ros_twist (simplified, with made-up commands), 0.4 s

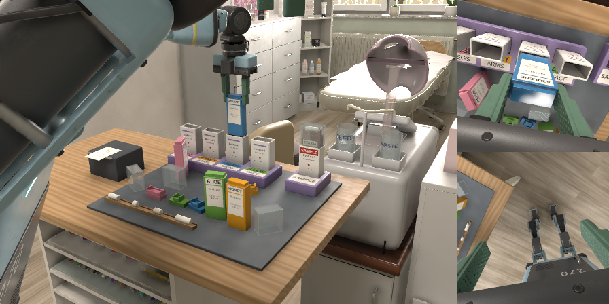R 431 33 506, 0 0 -100, 0 -100 0, 110. L 493 676 223, 0 1 -100, 72 -69 0, 50. Base. Camera 288 -479 534, 14 92 -37, 99 -17 -4

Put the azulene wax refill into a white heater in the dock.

right_twist: {linear: {x: 0.000, y: 0.000, z: 0.000}, angular: {x: 0.00, y: 0.00, z: 0.00}}
right_gripper: {position: 0.110}
left_twist: {linear: {x: 0.001, y: 0.000, z: -0.128}, angular: {x: 0.00, y: 0.00, z: 0.00}}
left_gripper: {position: 0.047}
cmd_vel: {linear: {x: 0.000, y: 0.000}, angular: {z: 0.000}}
